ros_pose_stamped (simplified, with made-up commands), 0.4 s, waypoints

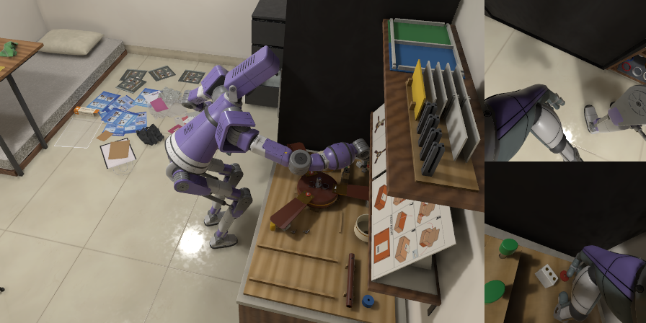R 711 -392 797, 10 -18 -98, 86 51 0, 19, tips 17 23 106, 17 70 108, 7 43 74, -10 40 66. L 122 313 438, -59 -53 -61, -65 -12 75, 96, tips 15 12 123, 21 -106 124, 4 -106 125, -13 -107 122. Base. Camera -235 -1502 2181, 18 68 -71, 96 -27 -1
right_pose: {position: {x: 0.7110, y: -0.3921, z: 0.7967}, orientation: {x: 0.494, y: 0.863, z: -0.052, w: 0.090}}
right_gripper: {position: 0.0188}
right_thumb: {thumb_x: 0.0170, thumb_y: 0.0231, thumb_z: 0.1064}
right_index: {index_x: 0.0169, index_y: 0.0704, index_z: 0.1079}
right_middle: {middle_x: 0.0065, middle_y: 0.0434, middle_z: 0.0739}
right_ring: {ring_x: -0.0100, ring_y: 0.0402, ring_z: 0.0657}
left_pose: {position: {x: 0.1224, y: 0.3127, z: 0.4384}, orientation: {x: 0.742, y: -0.502, z: -0.109, w: 0.431}}
left_gripper: {position: 0.0960}
left_thumb: {thumb_x: 0.0151, thumb_y: 0.0120, thumb_z: 0.1231}
left_index: {index_x: 0.0211, index_y: -0.1057, index_z: 0.1242}
left_middle: {middle_x: 0.0040, middle_y: -0.1062, middle_z: 0.1253}
left_ring: {ring_x: -0.0125, ring_y: -0.1069, ring_z: 0.1216}
base: {forward: 0.0000, left: 0.0000, turn_left: 0.000}

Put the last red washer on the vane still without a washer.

right_pose: {position: {x: 0.7246, y: -0.3779, z: 0.7908}, orientation: {x: 0.494, y: 0.863, z: -0.052, w: 0.090}}
right_gripper: {position: 0.0187}
right_thumb: {thumb_x: 0.0169, thumb_y: 0.0230, thumb_z: 0.1064}
right_index: {index_x: 0.0169, index_y: 0.0705, index_z: 0.1079}
right_middle: {middle_x: 0.0065, middle_y: 0.0438, middle_z: 0.0735}
right_ring: {ring_x: -0.0100, ring_y: 0.0400, ring_z: 0.0655}
left_pose: {position: {x: 0.1223, y: 0.3127, z: 0.4388}, orientation: {x: 0.742, y: -0.502, z: -0.109, w: 0.431}}
